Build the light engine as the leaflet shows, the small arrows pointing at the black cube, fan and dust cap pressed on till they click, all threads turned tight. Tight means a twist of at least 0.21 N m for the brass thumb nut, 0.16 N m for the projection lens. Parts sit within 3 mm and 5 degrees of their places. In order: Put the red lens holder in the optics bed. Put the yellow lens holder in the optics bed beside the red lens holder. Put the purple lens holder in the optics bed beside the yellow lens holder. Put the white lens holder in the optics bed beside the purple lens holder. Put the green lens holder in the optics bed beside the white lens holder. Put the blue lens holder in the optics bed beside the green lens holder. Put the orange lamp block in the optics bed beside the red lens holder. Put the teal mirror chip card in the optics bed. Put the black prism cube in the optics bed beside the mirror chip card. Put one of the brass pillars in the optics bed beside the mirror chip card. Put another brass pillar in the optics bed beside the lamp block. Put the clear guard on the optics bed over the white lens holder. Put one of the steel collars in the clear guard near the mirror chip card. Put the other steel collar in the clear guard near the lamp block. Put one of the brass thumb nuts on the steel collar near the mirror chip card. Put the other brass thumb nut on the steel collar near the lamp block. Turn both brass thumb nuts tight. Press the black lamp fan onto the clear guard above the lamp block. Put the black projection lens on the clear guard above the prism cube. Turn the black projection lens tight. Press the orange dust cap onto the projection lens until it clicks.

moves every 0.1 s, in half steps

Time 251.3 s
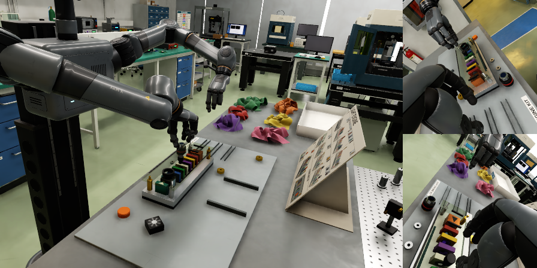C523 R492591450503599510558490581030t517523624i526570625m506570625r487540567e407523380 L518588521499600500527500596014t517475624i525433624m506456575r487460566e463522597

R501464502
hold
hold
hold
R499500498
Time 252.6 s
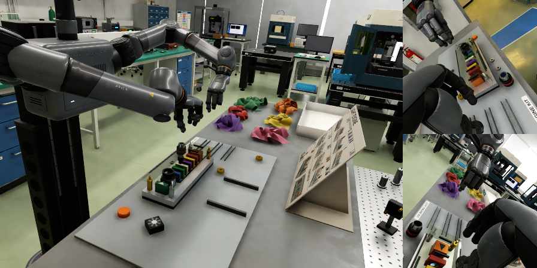C523 R497582462511596526554472580030t517523624i526570625m506570625r487540567e409523381 L518588521499600500527500596014t517475624i525433624m506456575r487460566e463522597

R532460564529502481500e522530505
R536458564530506483500e525536505
R539460561530510483500e526540507
R540464554529514486500e523544506
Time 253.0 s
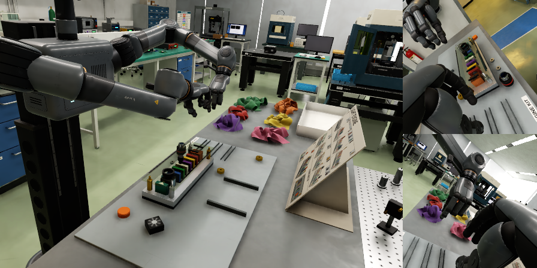C523 R505573477524586544552450570030t517523624i526570625m506570625r487540567e415530383 L518588521499600500527500596014t517475624i525433624m506456575r487460566e463522597

R542472544524520490500e524550508
R542484535517522494500e523556506
R540498527511524499500e523560511
R536514518502526504500e522566513
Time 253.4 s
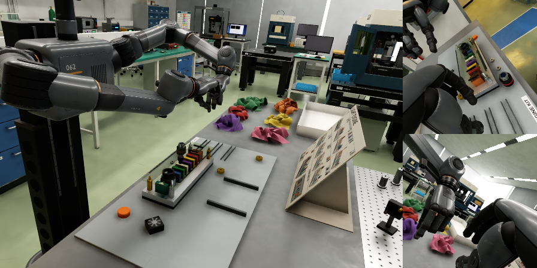C523 R514568485535578552559439553030t517523624i526570625m506570625r487540567e420540385 L518588521499600500527500596014t517475624i525433624m506456575r487460566e463522597

R523532511488522508500e519566515
R510540502477514512500e514562515
R493546499468504516500e513560518
R474546497462494519500e512554519
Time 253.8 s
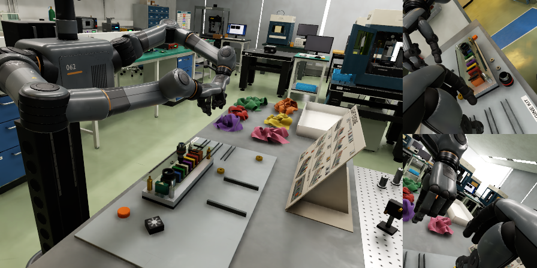C523 R517577486532588536569452555030t517523624i526570625m506570625r487540567e424552389 L518588521499600500527500596014t517475624i525433624m506456575r487460566e463522597

R457542495461482520500e510550520
R443534493461470520500e507544519
R434526493464458518500e507538519
R427518492468450516500e504536518
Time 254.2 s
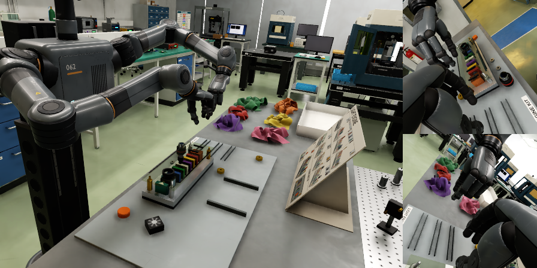C523 R505585484515598514560480578030t517523624i526570625m506570625r487540567e425563392 L518588521499600500527500596014t517475624i525433624m506456575r487460566e463522597

R424510491474446515500e504534518
R426504490479444512500e504530518
R431498487485444510500e504526516
R437494486490448507500e503522514
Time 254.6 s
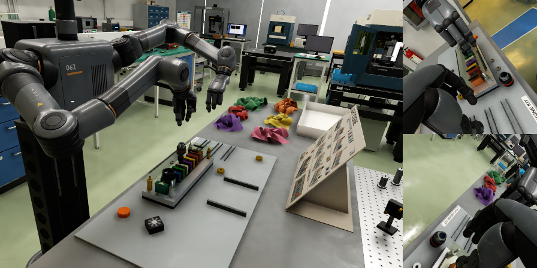C523 R489586481503600502524497597030t517523624i526570625m506570625r487540567e425570396 L518588521499600500527500596014t517475624i525433624m506456575r487460566e463523597

R446492486495452507500e503520514
R455492486496458504500e502516513
R467492487499466503500e501512511
R478494491499476503500e502508508
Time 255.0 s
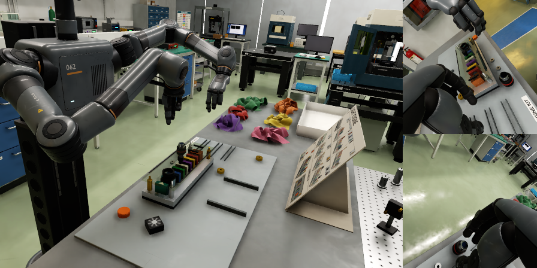C523 R478585478501600500493500600030t517523624i526570625m506570625r487540567e425574398 L518588521499600500527500596014t517475624i525433624m506456575r487460566e463522597

R487498495498486501500e503504505
R495498498500494500500
hold
hold
